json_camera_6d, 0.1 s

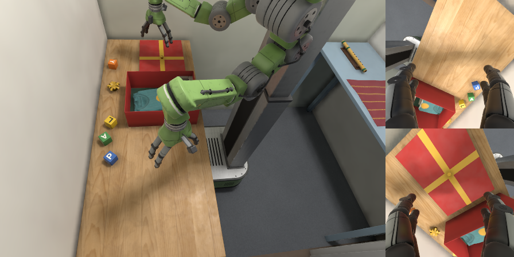R -186 -467 1119, -10 54 84, 89 43 -17, 126, tips 18 -74 147, 18 74 146, -18 74 147, -18 -74 147. L -60 65 704, -10 53 84, -81 45 -38, 126, tips 18 74 147, 18 -74 147, -18 -74 146, -18 74 147. Base. Camera 894, 10 -53 -84
{"right": {"position": [-0.186, -0.467, 1.119], "rotation": [0.449, -0.726, 0.520, 0.888, 0.428, -0.170], "gripper": 0.126, "thumb": [0.018, -0.074, 0.147], "index": [0.018, 0.074, 0.146], "middle": [-0.018, 0.074, 0.147], "ring": [-0.018, -0.074, 0.147]}, "left": {"position": [-0.060, 0.065, 0.704], "rotation": [0.577, 0.717, -0.391, -0.811, 0.448, -0.377], "gripper": 0.126, "thumb": [0.018, 0.074, 0.147], "index": [0.018, -0.074, 0.147], "middle": [-0.018, -0.074, 0.146], "ring": [-0.018, 0.074, 0.147]}, "base": [0.000, 0.000, 0.000]}

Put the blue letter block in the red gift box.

{"right": {"position": [-0.187, -0.465, 1.117], "rotation": [0.449, -0.729, 0.516, 0.888, 0.427, -0.170], "gripper": 0.126, "thumb": [0.018, -0.073, 0.147], "index": [0.018, 0.073, 0.147], "middle": [-0.018, 0.073, 0.147], "ring": [-0.018, -0.073, 0.147]}, "left": {"position": [-0.061, 0.068, 0.703], "rotation": [0.577, 0.719, -0.388, -0.811, 0.449, -0.375], "gripper": 0.126, "thumb": [0.018, 0.074, 0.147], "index": [0.018, -0.074, 0.147], "middle": [-0.018, -0.074, 0.146], "ring": [-0.018, 0.074, 0.147]}, "base": [0.000, 0.001, 0.002]}
